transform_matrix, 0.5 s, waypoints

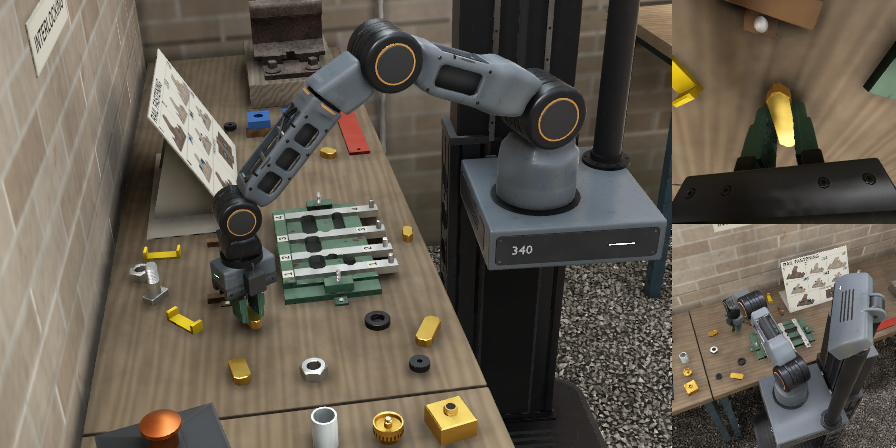R 207 -520 31, -1 0 -100, -53 85 1, 19. Base. Camera 1428 -388 874, -87 2 -49, 5 100 -4
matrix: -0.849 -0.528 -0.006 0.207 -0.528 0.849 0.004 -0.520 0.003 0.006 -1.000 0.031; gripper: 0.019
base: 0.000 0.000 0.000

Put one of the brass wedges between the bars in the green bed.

matrix: -0.849 -0.529 -0.006 0.174 -0.529 0.849 0.004 -0.500 0.003 0.006 -1.000 0.135; gripper: 0.000
base: 0.001 0.000 0.001
